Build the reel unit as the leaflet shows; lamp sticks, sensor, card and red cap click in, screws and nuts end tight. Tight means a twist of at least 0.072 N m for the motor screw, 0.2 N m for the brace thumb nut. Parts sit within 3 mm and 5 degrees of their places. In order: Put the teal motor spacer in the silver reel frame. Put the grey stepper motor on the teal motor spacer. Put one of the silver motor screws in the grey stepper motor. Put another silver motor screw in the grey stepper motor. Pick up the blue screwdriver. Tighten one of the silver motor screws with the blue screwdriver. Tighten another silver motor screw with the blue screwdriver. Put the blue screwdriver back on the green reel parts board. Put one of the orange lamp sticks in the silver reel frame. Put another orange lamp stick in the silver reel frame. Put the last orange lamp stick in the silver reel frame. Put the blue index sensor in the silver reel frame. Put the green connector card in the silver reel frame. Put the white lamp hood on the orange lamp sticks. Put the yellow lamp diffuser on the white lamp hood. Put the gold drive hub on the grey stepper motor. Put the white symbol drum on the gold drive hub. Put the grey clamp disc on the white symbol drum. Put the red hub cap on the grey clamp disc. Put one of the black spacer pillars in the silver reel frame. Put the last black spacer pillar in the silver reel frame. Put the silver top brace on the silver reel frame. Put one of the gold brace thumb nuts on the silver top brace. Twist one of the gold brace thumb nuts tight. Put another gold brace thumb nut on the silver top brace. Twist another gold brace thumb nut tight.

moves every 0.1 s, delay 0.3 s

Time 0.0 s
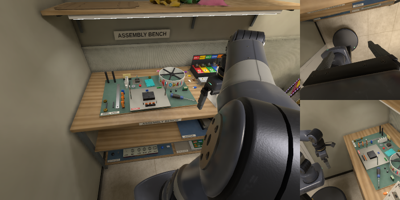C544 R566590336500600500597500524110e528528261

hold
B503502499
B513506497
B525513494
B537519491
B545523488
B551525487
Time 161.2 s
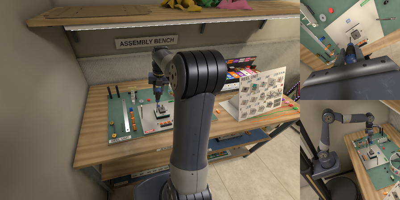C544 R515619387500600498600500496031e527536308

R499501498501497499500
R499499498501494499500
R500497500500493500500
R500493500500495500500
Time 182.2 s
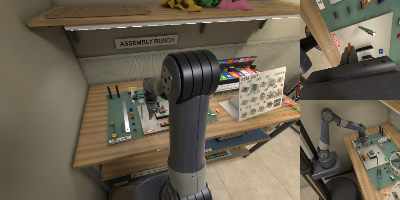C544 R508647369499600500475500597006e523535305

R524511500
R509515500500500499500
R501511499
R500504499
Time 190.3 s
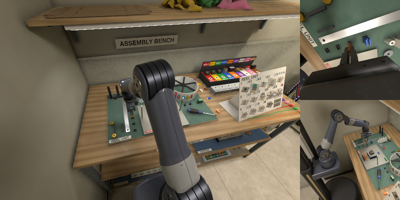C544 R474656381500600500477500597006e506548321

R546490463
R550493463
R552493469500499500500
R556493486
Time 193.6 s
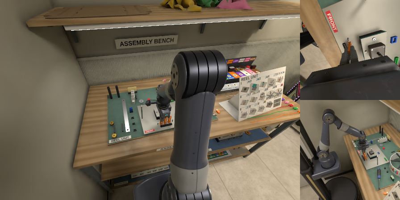C544 R522656367500600500475500597006e528537309

R500498500
hold
hold
R500500499
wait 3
R500500500500500500510
hold
hold
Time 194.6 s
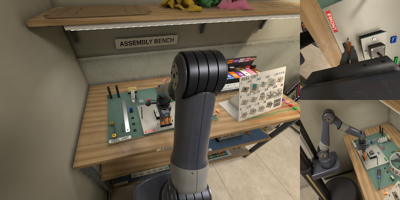C544 R522656367500600500475500597006e528537309

R501499499
hold
hold
hold
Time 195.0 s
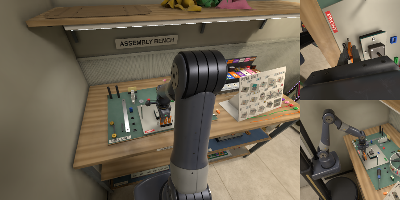C544 R522656367500600500475500597016e528537309

R500488500
R500474500
R499461502
R495456506
R481470520
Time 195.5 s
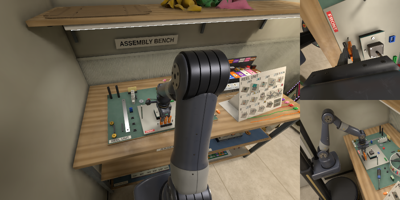C544 R522654367500600500475500597016e528536307

R466488536499500500510
R457502542
R455506539
R450507533
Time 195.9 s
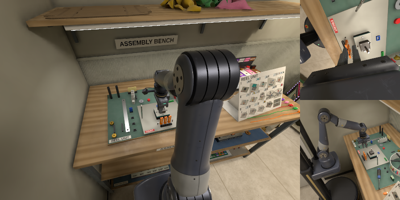C544 R516638373500600500475500597016e528533302

R446507527
R443506519
R443507513
R451517508
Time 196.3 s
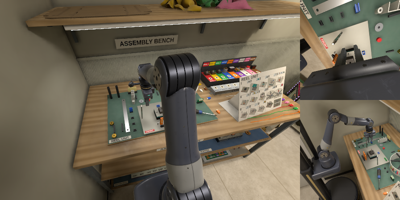C544 R495640389501600499475501597026e519542317

R465527506
R482527503
R494522500
R501511499
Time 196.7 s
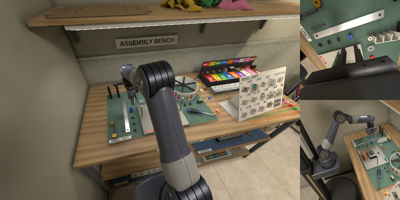C544 R473646395501600499475501597026e507551325

hold
R501500499
hold
R501499499
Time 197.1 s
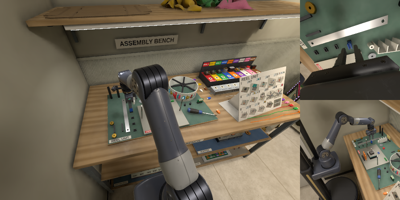C544 R470654395501600499475501597026e503556329

hold
R502498499
hold
R502499499
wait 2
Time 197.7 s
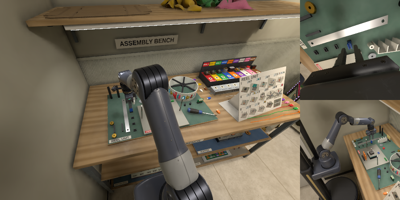C544 R470654395500600499475501597026e503556329

hold
R501507499
R501514499
R501518499
R501517499
R501514499
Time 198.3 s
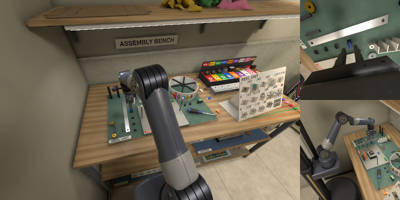C544 R470655395500600499475501597026e503557329

R501509499
R501504499
R501501499
hold
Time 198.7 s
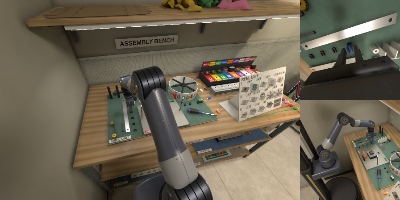C544 R470662395501600499475501597026e502559331

R501499499500500500480
hold
hold
hold
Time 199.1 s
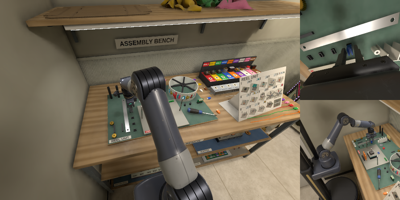C544 R470664395500600499475501597026e502560332

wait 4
R500499499
hold
hold
hold
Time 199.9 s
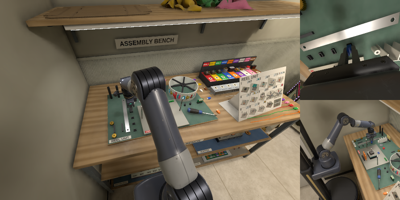C544 R470664395501600499475501597013e502560332

R501490499
R502480500
R510474502
R521475504
R536482507
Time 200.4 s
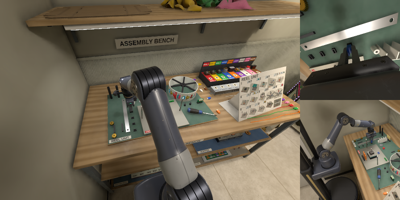C544 R470662395501600499475501597013e502559331

R549492509
R555497511
R556498512
R555497511
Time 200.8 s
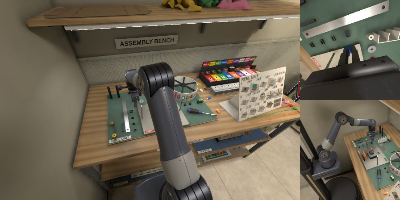C544 R482653398500600499475501597013e508554329

R554497511
R549500510
R540505508
R523511504
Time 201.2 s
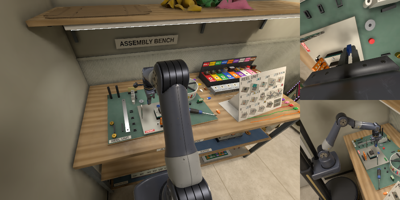C544 R505652403500600499475501597013e519553331

R508515501
R500510499
R500503499501500500500
hold
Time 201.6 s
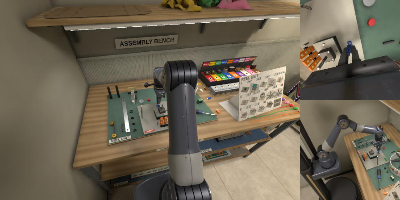C544 R519656406500600499475501597013e526554333

hold
R501502499
R501505499
R501507499
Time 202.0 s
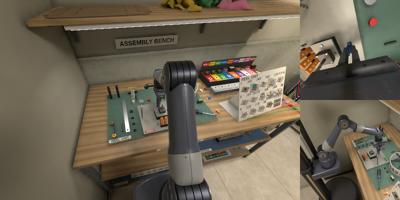C544 R519658406500600500475500597013e526555334

R501506499
R501505499
R500505499
R500505499
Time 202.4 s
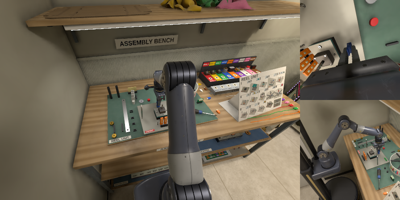C544 R519660406500600500475500597013e526556335

R500506499
hold
hold
R500503499
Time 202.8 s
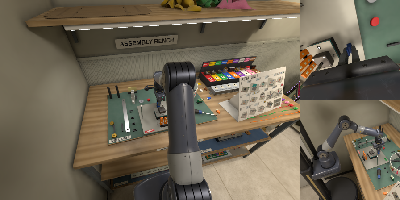C544 R519661406500600500475500597013e526556336

R500500499
R500499499
R500497499
hold
hold
